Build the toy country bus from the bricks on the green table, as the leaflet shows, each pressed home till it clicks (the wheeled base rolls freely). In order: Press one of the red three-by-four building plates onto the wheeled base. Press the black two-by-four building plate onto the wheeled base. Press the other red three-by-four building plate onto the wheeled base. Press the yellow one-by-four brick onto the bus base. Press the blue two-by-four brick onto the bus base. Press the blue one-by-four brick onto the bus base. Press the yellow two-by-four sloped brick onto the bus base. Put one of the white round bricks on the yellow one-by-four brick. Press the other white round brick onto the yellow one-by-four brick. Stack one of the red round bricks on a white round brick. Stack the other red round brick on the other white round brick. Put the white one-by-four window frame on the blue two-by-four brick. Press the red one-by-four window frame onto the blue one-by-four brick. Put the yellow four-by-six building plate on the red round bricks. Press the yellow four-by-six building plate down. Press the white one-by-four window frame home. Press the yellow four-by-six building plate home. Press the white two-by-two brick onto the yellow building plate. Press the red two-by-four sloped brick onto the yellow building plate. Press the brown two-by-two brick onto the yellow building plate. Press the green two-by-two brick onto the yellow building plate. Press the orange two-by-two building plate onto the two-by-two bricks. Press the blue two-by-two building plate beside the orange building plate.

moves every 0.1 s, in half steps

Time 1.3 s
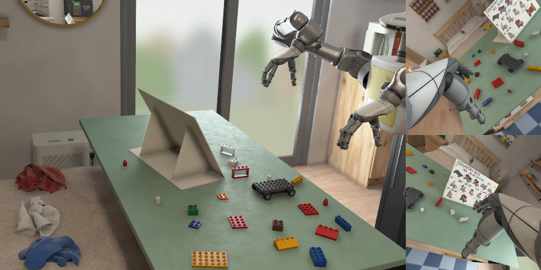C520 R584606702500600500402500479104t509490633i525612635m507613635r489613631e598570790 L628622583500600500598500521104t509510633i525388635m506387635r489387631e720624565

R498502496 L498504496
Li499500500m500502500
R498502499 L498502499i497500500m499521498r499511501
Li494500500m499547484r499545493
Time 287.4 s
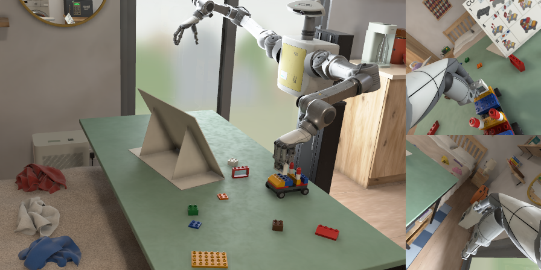C520 R486603904500600500407500463104t509490633i525612635m506613635r489613631e560573975 L579661620488599495590513541000t518457632i518445633m507452568r489453560e662595691

L518504508t503475488
L506504503t503475488
Lt503475488
Lt503475488
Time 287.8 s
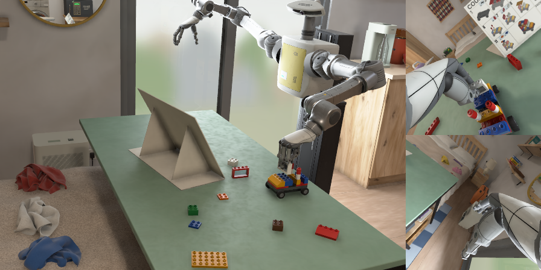C520 R486604904500600500407500463104t509490633i525612635m506613635r489613631e560573975 L581661621486599494590515541000t518457632i518445633m507452568r489453560e665593691

Lt503475488
Lt503475488
Lt503475488
Lt503475488
Lt503475488
Lt503475488
Lt503475488
Lt503475488
Lt503475488
L497504497t503475488
L496508498t503475488
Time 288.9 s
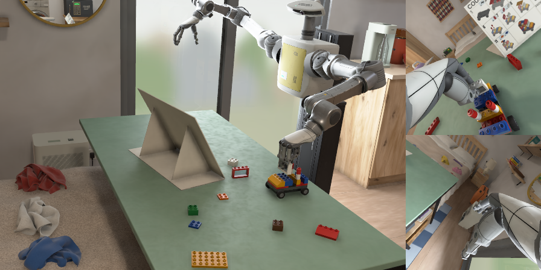C520 R486604904500600500407500463104t509490633i525612635m506613635r489613631e560573975 L581661621486599494590515541000t518457632i518445633m507452568r489453560e665593691

L496510498t503475488
L496510498t503475488
L497508497499500501500t503475488
L497508497t503475488
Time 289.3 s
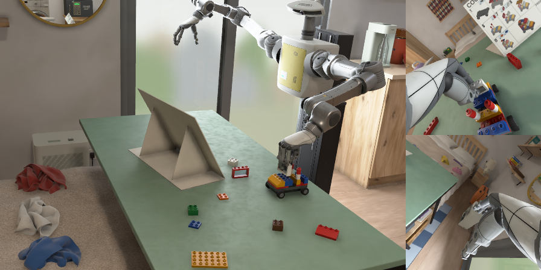C520 R486604904500600500407500463104t509490633i525612635m506613635r489613631e560573975 L581663621486599494590515541000t518457632i518445633m507452568r489453560e665594691

L497506497t503475488
L497504497t503475488
Lt503475488
L496504498t503475488
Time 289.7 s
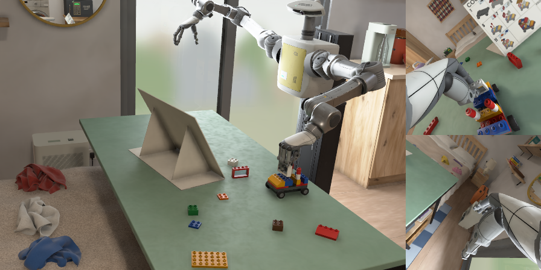C520 R486604904500600500407500463104t509490633i525612635m506613635r489613631e560573975 L581663621485599494590516541000t518457632i518445633m507452568r489453560e665594691

L496504501t503475488
Lt503475488
Lt503475488
L497504497t503475488
Lt503475488
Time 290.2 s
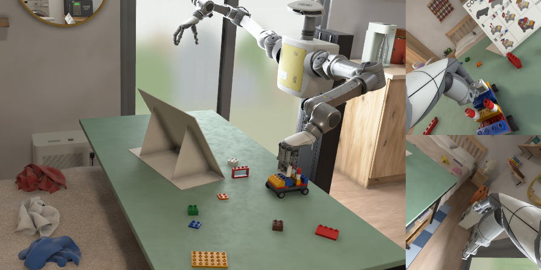C520 R486604904500600500407500463104t509490633i525612635m506613635r489613631e560573975 L581663621485599494590516541000t518457632i518445633m507452568r489453560e665594691

Lt503475488
Lt503475488
Lt503475488
Lt503475488
Lt503475488
Lt503475488
Lt503475488
Lt503475488
Lt503475488
Lt503475488
Lt503475488
Lt503475488
L496502498t503475488
Lt503475488
Lt503475488
Lt503475488
L497496500t503475488
L497490500t503475488
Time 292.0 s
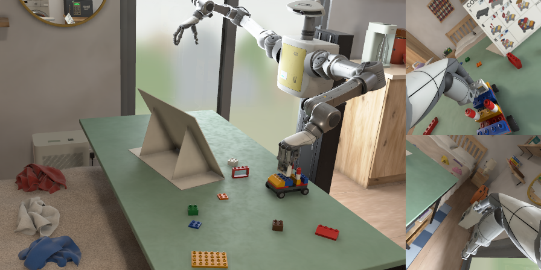C520 R486604904500600500407500463104t509490633i525612635m506613635r489613631e560573975 L581663621485599494590516541000t518457632i518445633m507452568r489453560e665594691

L496492498t503475488
L496498498t503475488
Lt503475488
Lt503475488
Lt503475488
Lt503475488
Lt503475488
Lt503475488
Lt503475488
Lt503475488
Lt503475488
Lt503475488
Lt503475488
Lt503475488
L497504497501500499500t503475488
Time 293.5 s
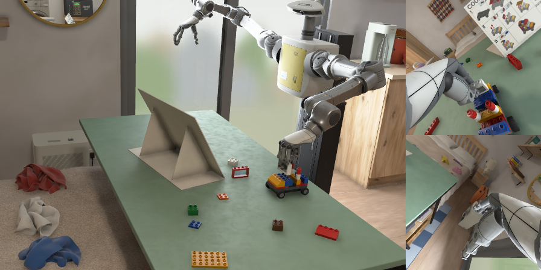C520 R486604904500600500407500463104t509490633i525612635m506613635r489613631e560573975 L581661621485599494590516541000t518457632i518445633m507452568r489453560e665593691

L500508500506500495500t503475488
L501512501509502492500t503475488
L497514500507502493500t503475488
L493512496t503475488
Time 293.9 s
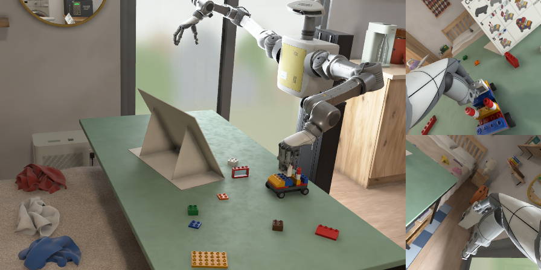C520 R486604904500600500407500463104t509490633i525612635m506613635r489613631e560573975 L582663622490599498591510541000t518457632i518445633m507452568r489453560e663595691

L492512494t503475488e520476506
L493512493t503475488e520474506
L493510493t503475488
L493508496t503475488
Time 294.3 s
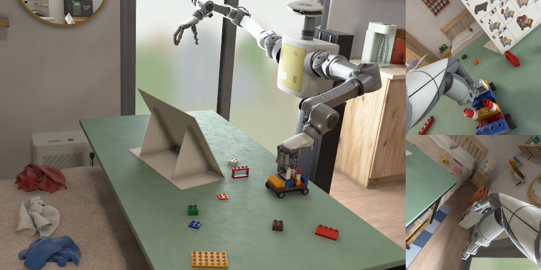C520 R486604904500600500407500463104t509490633i525612635m506613635r489613631e560573975 L581665621490599499591510541000t518457632i518445633m507452568r489453560e661596690

L496506496t503475488
L496506496t503475488
L496506496t503475488
L494506497t503475488
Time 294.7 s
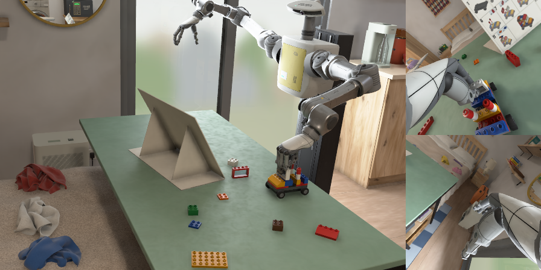C520 R486604904500600500407500463104t509490633i525612635m506613635r489613631e560573975 L580666621490599499591510541000t518457632i518445633m507452568r489453560e660597690

L496506496t503475488
Lt503475488
L497506497t503475488
L496506498t503475488
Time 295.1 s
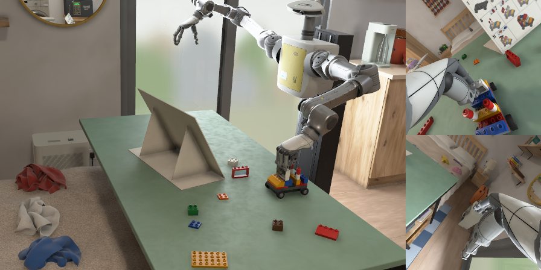C520 R486604904500600500407500463104t509490633i525612635m506613635r489613631e560573975 L580666621490599499591510541000t518457632i518445633m507452568r489453560e660597690

Lt503475488
L497506500t503475488
Lt503475488
L497508497t503475488
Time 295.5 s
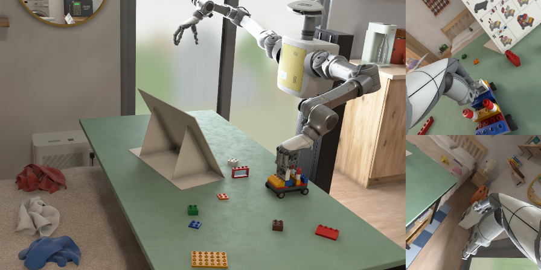C520 R486604904500600500407500463104t509490633i525612635m506613635r489613631e560573975 L580666621490599499591510541000t518457632i518445633m507452568r489453560e660597690

Lt503475488
Lt503475488
Lt503475488
Lt503475488
Lt503475488
Lt503475488
Lt503475488
Lt503475488
Lt503475488
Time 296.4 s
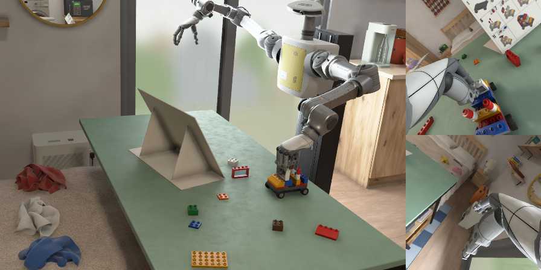C520 R486604904500600500407500463104t509490633i525612635m506613635r489613631e560573975 L580666621490599499591510541000t518457632i518445633m507452568r489453560e660597690

L496510498t503475488
L496512498t503475488
L497516497t503475488
L497518497t503475488
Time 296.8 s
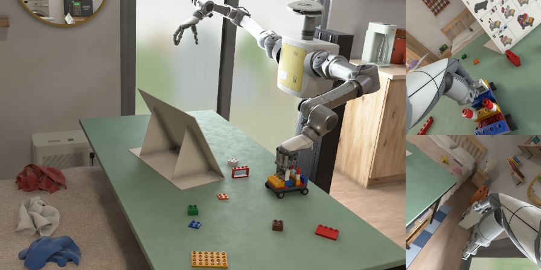C520 R486604905500600500407500463104t509490633i525612635m506613635r489613631e560573975 L580667621490599499591510541000t518456632i518445633m507452568r489453560e660597690

L497518497t503475488
L497518497t503475488
Lt503475488
Lt503475488
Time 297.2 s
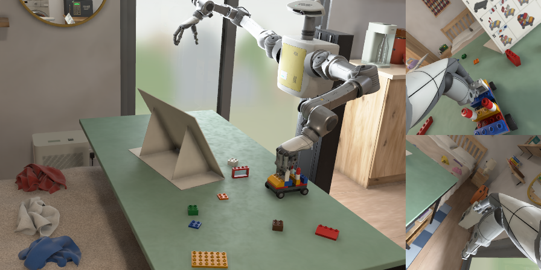C520 R486604905500600500407500463104t509490633i525612635m506613635r489613631e560573975 L580667621490599498591510541000t518456632i518445633m507452568r489453560e660598690

Lt503475488
Lt503475488
L497512497t503475488
L497508497t503475488
Lt503475488
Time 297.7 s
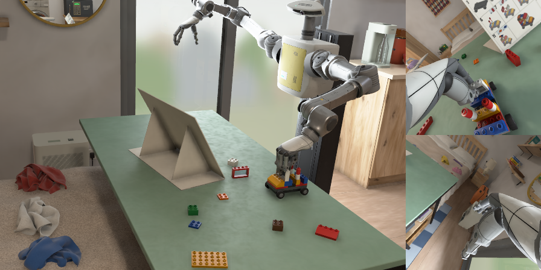C520 R486604904500600500407500463104t509490633i525612635m506613635r489613631e560573975 L580667621490599499591510541000t518456632i518445633m507452568r489453560e660598690

Lt503475488
Lt503475488
L499508499t503475488
Lt503475488
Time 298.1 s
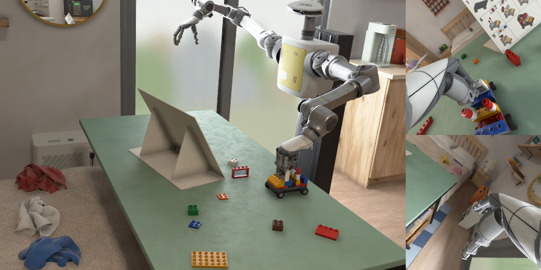C520 R486604904500600500407500463104t509490633i525612635m506613635r489613631e560573975 L580667621490599499591510541000t518456632i518445633m507452568r489453560e660597690

Lt503475488
Lt503475488
Lt503475488
Lt502481492i503519490
L496506498t501493498i501507497
L496504498t500501500i499500500
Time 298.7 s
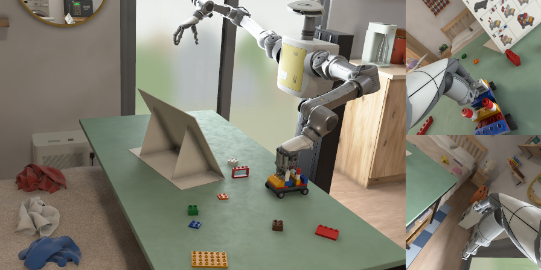C520 R486604904500600500407500463104t509490633i525612635m506613635r489613631e560573975 L580667621490599499591510541000t518457632i519444634m507452568r489453560e660597690

Li499500500
L497504497t500501500i500500499
Li500499500
Lt500502500i500497500
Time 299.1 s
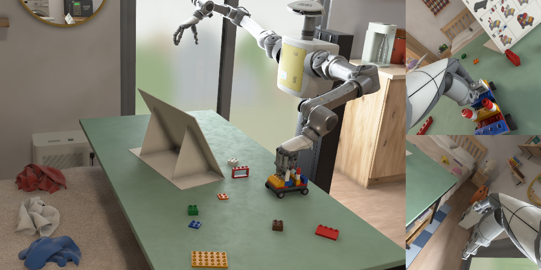C520 R486604904500600500407500463104t509490633i525612635m506613635r489613631e560573975 L580667621490599499591510541000t517459632i518443634m507452568r489453560e660597690

Lt499508501i499490501m500501503r500501503
Lt498512501i498487501m500501505r500503506
Lt498509501m500503506r500503507
L497498497t499507502i499495501m500500507r500502507
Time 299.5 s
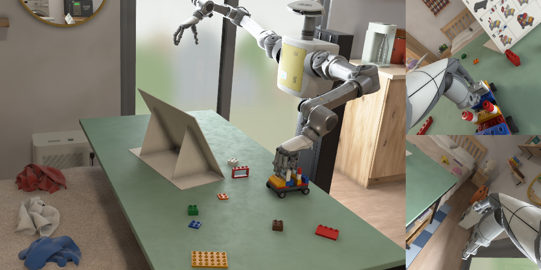C520 R486604904500600500407500463104t509490633i525612635m506613635r489613631e560573975 L580667621490599499591510541009t516467633i517431635m507453572r489456565e660597690

L497480497i500498501
L497458497m499499504r500500503
L496442498500492500500
L496438501500482500500t500499500m500500502
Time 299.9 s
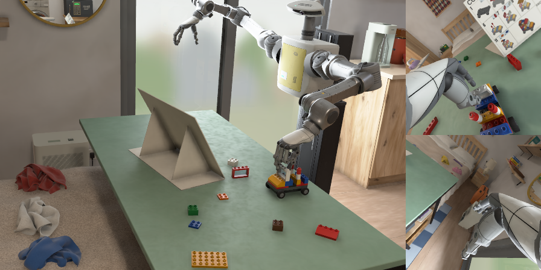C520 R486604904500600500407500463104t509490633i525612635m506613635r489613631e560573975 L580659621490599499590510543016t515473635i517428636m507453578r489457571e662593691

L488444508500472497500m500500502
L481458512502466496500
L471472519500464497500
L464484526501464499500
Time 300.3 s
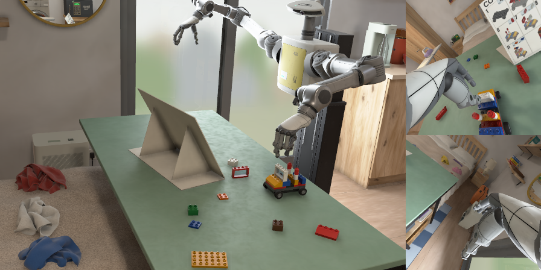C520 R486604904500600500407500463104t509490633i525612635m506613635r489613631e560573975 L577649624493600497578508563015t515472635i517428636m507453580r489457571e664588692

L461496531501464499500
L461504531501464499500
L459512530501464499500
L461516528501462499500
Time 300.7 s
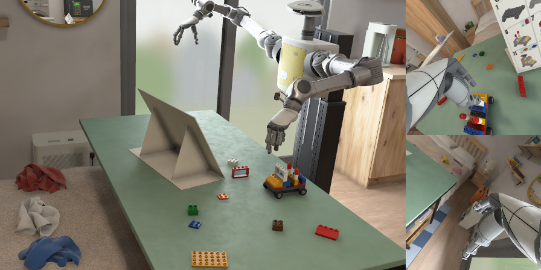C520 R486604904500600500407500463104t509490633i525612635m506613635r489613631e560573975 L571648630494600496561506579015t515472635i517428636m507453580r489457571e661590691

L461522528500462497500
L462522527500464497500e490500498
L462524527503464497500e485500498
L464524526503464497500e482504498
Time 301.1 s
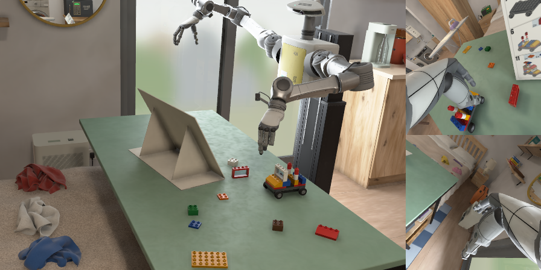C520 R486604904500600500407500463104t509490633i525612635m506613635r489613631e560572975 L563652636497600496537505593015t515472635i517428636m507453580r489457571e652595690

L465528527503462497500e483508499
L465530527501462499500e477508499
L464530526501464499500
L464530526503464497500
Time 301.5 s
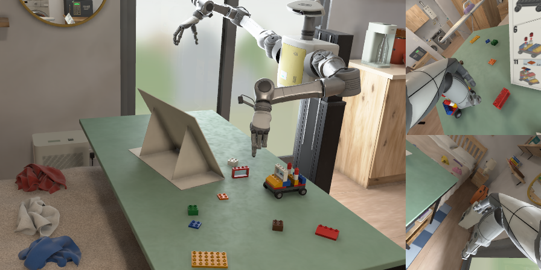C520 R486604904500600500407500463104t509490633i525612635m506613635r489613631e560573975 L555657643498600497507503600015t515472635i517428636m507453580r489457571e641602689

L467530526503462497500
L467530526503464497500
L468530524503466497500
L469528523501470499500
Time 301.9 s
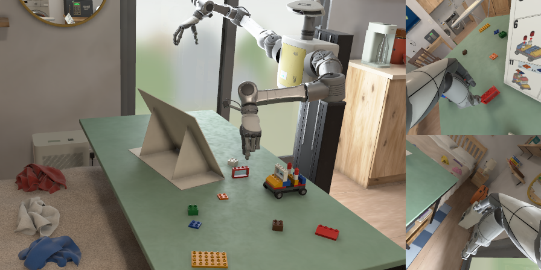C520 R486604904500600500407500463104t509490633i525612635m506613635r489613631e560573975 L549663650500600499481501598015t515472635i517428636m507453580r489457571e628608691

L477522516501476499500
L483516508501484499500
L489510502501490499500
hold
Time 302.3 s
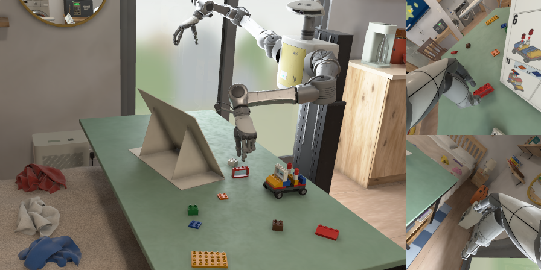C520 R486604904500600500407500463104t509490633i525612635m506613635r489613631e560573975 L546666653500600500468500595015t515472635i517428636m507453580r489457571e621611693

L497504497500500500500
hold
L496504496
hold
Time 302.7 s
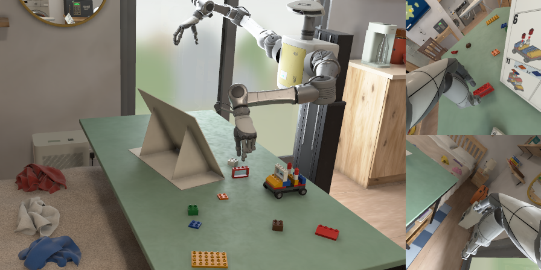C520 R486604904500600500407500463104t509490633i525612635m506613635r489613631e560573975 L546666653500600500468500595015t515472635i517428636m507453580r489457571e621611693

L496506496
L498514483
L498524472
L498538474
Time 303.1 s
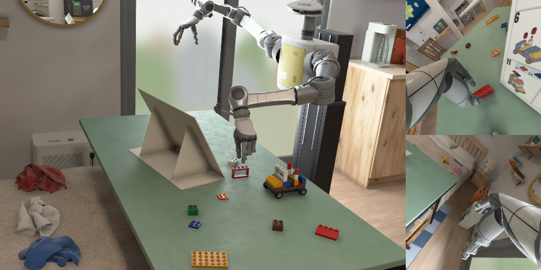C520 R486604905500600500407500463104t509490633i525612635m506613635r489613631e560573975 L546667651500600500468500595015t515472635i517428636m507453580r489457571e620612694

L498546486
L499544493e536496491
L496532496
L496518496
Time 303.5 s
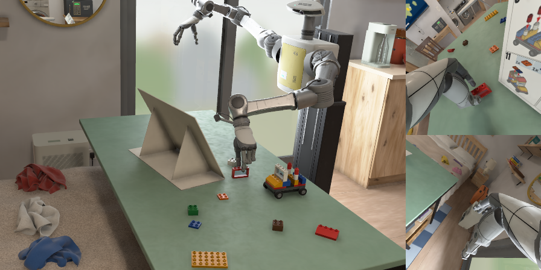C520 R486604904500600500407500463104t509490633i525612635m506613635r489613631e560572975 L546675648500600500468500595015t515472635i517428636m507453580r489457571e619615694

hold
hold
L497504497
hold
